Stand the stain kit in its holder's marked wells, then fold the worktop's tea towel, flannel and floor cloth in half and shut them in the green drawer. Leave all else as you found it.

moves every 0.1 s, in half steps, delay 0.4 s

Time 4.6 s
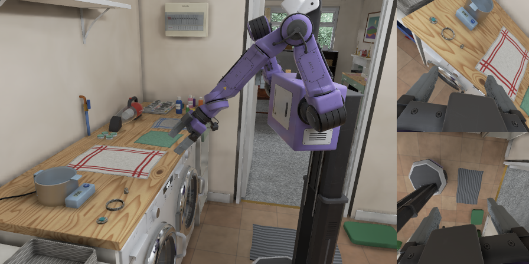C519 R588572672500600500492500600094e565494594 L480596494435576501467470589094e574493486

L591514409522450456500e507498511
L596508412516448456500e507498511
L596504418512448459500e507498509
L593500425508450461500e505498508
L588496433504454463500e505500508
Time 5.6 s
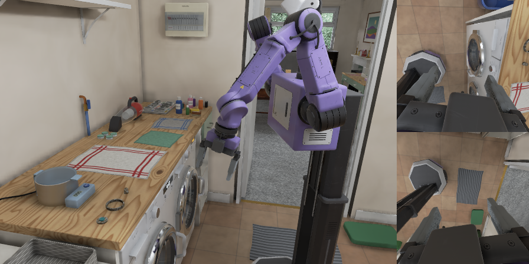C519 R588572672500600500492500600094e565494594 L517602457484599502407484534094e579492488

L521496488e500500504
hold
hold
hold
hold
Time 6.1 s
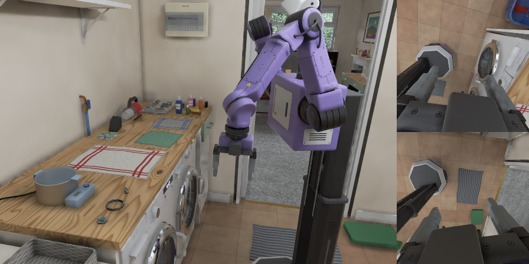C519 R588572672500600500492500600094e565494594 L528601450499600500401499514094e579491489

B500500497
B500500490
B500500480
B500500470
R502500502 B500500461
L498498504 B500500453
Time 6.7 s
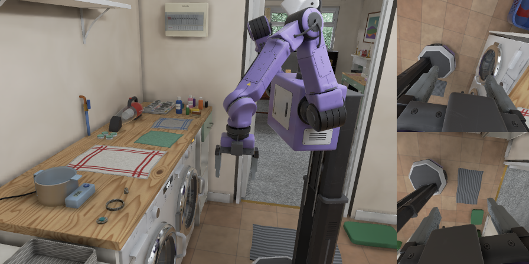C519 R589572672500600500493500600094e566494595 L528601450500600500401500514094e579491490

B500500446
R502500500 B500500439
B500500433
B500500428
R502500502 B500500424
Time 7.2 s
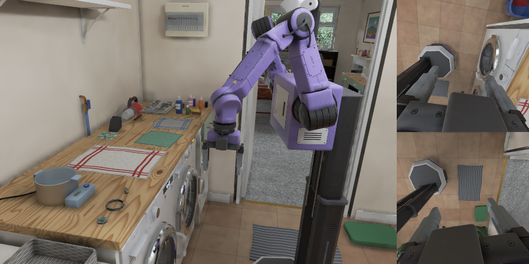C519 R606572675500600500506500600094e574493602 L516601462500600500404500527094e571491496

L500500502 B500500420
R502500500 B500500418
B500500417
B500500417
B500500418
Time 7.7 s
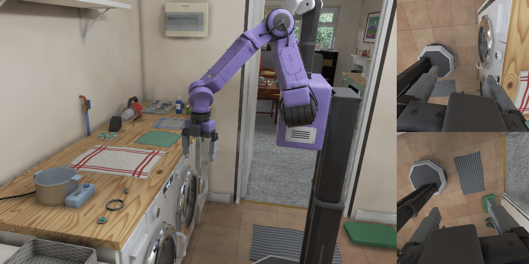C519 R640572673500600500532500595094e591493612 L498601492500600500414500551094e559491510

B500500420
B500500423
L500500498 B500500428
B500500434
B500500440
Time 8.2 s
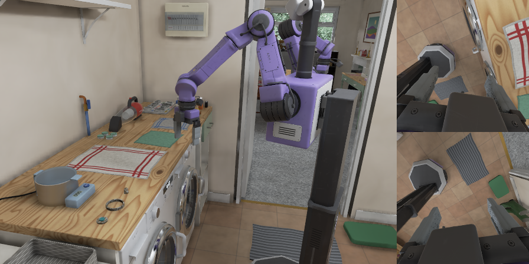C519 R678572660500600500559500581094e612493616 L488601530500600500433500574094e552492529

B500500446
L500500498 B500500454
R498500500 B500500463
B500500472
L498500498 B500500481
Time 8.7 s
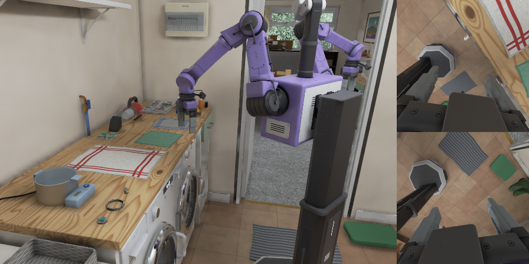C519 R704572641500600500577500564094e629493615 L488601563500600500454500589094e550492545

B500500490
R498498502 L498500496 B502500496
B508500496
B516500491
B524500486
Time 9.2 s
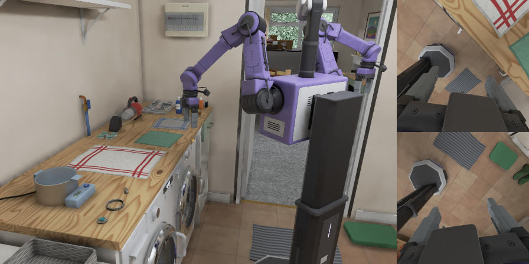C519 R715573631500600500584500555094e636493614 L491600577500600500464500593094e550491552

B531499481
R497502506 B538499477
R500502502 L501502506 B545499473
B551499471
B557498466
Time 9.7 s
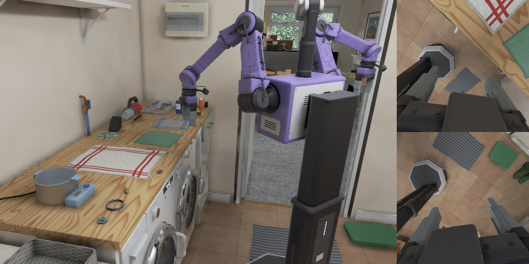C519 R713572634500600500585500552094e633493621 L488600586500600500467500594094e545491562

B562498463
B565498461
B568497460
B571497458
B573497458
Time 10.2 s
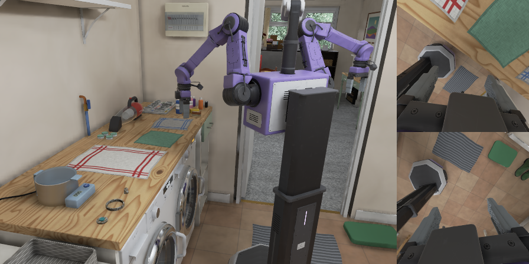C519 R709572647500600500591500541094e628493643 L479601629500600500479500598094e534491595

B573497458
L500500502 B572497457
B571497459
R502500498 B569497460
B566497462
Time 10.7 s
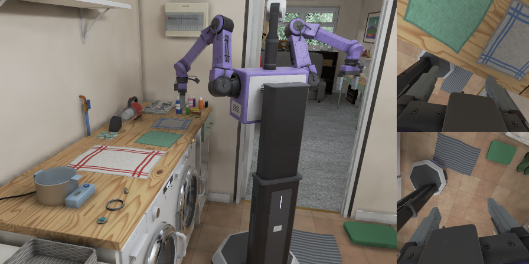C519 R706572663500600500596500528094e626493673 L476601677500600500493500600094e524491640

B562498464
B558498467
B552498469
B546498473
B540499478
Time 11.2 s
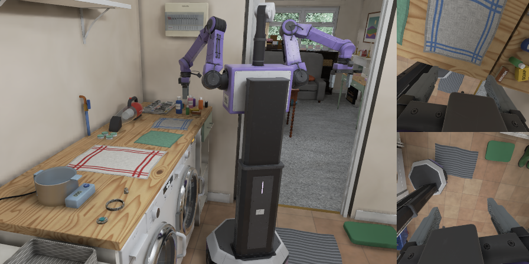C519 R705572681500600500599500513094e627493702 L480601730500600500509500600094e522492685

B533499482
R500500498 L497498494 B526499485
B518499490
B510500495
hold
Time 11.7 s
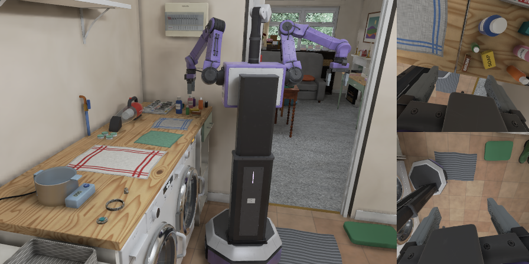C519 R706572693500600500600500502094e630493721 L487601765500600500519500598094e525492714

hold
hold
hold
hold
hold
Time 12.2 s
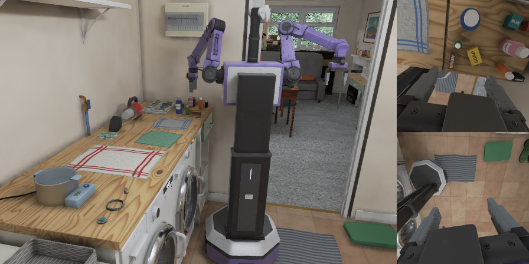C519 R706573697500600500600500500094e631493725 L489601774500600500521500598094e525491720

hold
hold
hold
hold
hold
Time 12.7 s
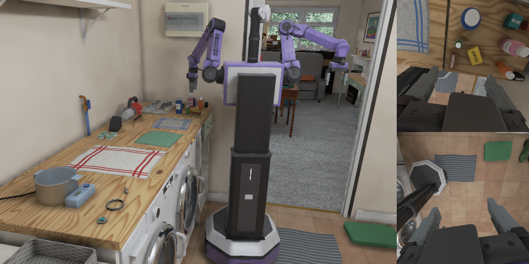C519 R707573696500600500600500500094e631493725 L490601774500600500521500598094e525491720

L505516491500500500460
L512532481500502500460
L521552468500504500460
L526566461500504500485
L528580459500504500500
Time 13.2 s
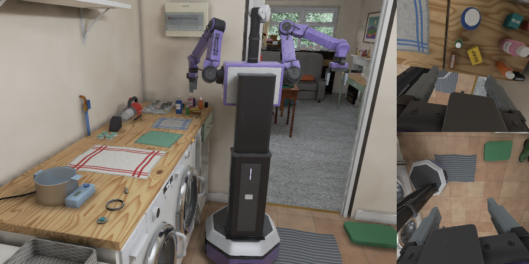C519 R707572696500600500600500500094e631493725 L490601774500600500521500598094e525491720

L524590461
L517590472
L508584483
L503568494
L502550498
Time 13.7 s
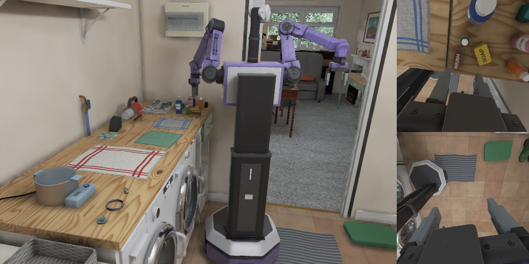C519 R707573696500600500600500500094e631493725 L495615766500600500524500597046e523493724

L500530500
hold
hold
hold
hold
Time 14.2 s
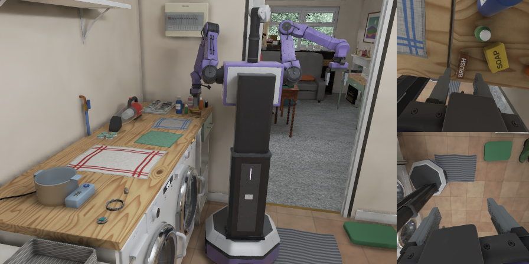C519 R706572696500600500600500500094e631493725 L496628764500600500524500597046e516498734

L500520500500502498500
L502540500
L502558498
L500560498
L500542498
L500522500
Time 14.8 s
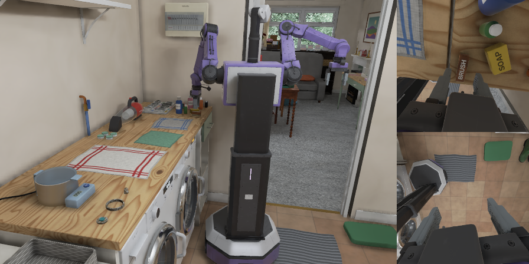C519 R707573696500600500600500500094e631493725 L496631764500600500525500597046e514500737

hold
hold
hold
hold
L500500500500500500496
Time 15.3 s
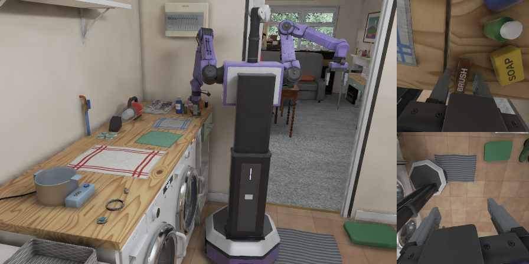C519 R706572696500600500600500500094e631493725 L496640764501600500525500597046e509505743

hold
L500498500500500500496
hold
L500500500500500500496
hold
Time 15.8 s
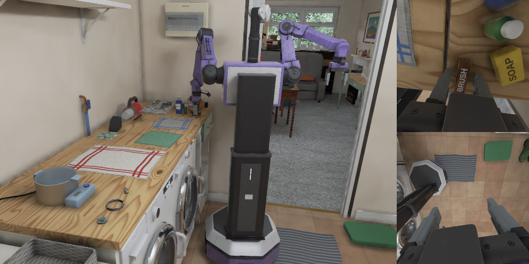C519 R706572696500600500600500500094e631493725 L496640764501600500525500597042e509505743

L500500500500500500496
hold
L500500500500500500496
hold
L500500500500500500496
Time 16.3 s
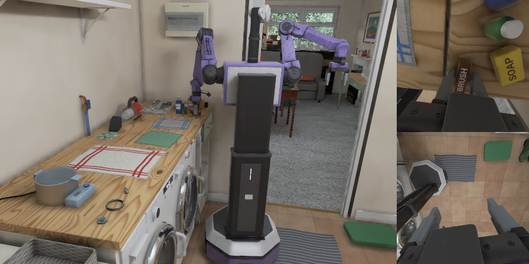C519 R706572696500600500600500500094e631493725 L496640764501600500525500597030e509505743

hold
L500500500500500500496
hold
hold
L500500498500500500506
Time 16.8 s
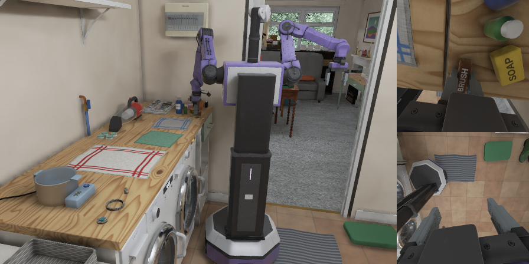C519 R706572696500600500600500500094e631493725 L496640764501600500525500597022e509505743

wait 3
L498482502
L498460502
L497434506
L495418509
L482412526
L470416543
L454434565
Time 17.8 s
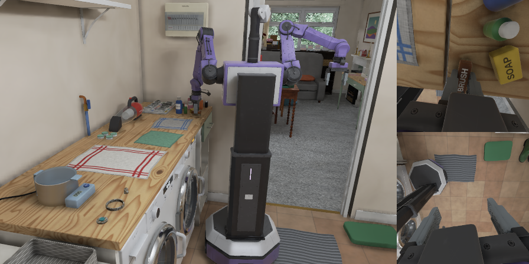C519 R706572696500600500600500500094e631493725 L496635764501600500525500597021e512501739

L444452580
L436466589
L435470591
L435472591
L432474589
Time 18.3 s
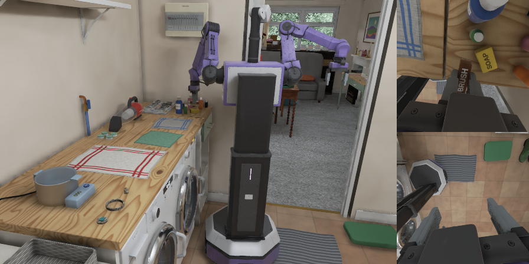C519 R707573696500600500600500500094e631493725 L491620772501600500525500597021e517497732

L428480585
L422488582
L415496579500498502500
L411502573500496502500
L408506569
